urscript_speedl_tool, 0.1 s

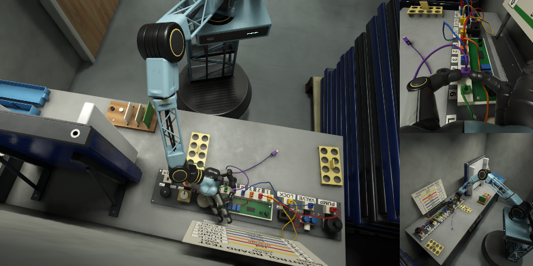R 118 1071 147, 81 53 -23, -26 -2 -96, 13, tips 0 -21 157, 30 125 157, 0 15 159, -30 126 155. Base. Camera 1140, -3 93 37, 100 3 0

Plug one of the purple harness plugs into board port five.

speedl(in_tool([0.015, 0.001, -0.011, 0.00, 0.00, 0.00]), a=5)
rq_move(255)
set_thumb([0.000, 0.000, 0.000])
set_index([0.000, 0.000, 0.000])
set_middle([0.000, 0.000, 0.000])
set_ring([0.000, 0.000, 0.000])
set_base([0.000, 0.000, 0.00])
